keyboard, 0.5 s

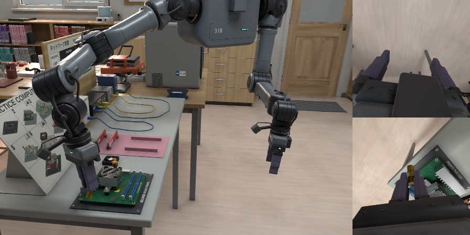R -230 479 714, 15 99 -2, -72 12 68, 16. L 360 581 1002, -10 99 -7, -17 -9 -98, 94. Base. Camera 1360, 0 37 93, 100 -1 0

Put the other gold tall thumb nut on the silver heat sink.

R> d10 r3 w9 i9 e3 l7 x16
